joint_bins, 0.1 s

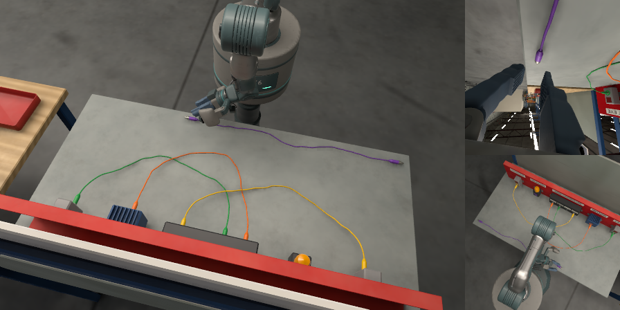R joints 16 66 143 63 -59 49, 235 -258 927, -12 -76 -64, 93 -32 20, 33. Torso joints 376. Base. Camera 1013 -211 1917, -50 7 -86, 10 100 2

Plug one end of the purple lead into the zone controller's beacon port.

134 134 125 122 124 128 59 128 128 128 128
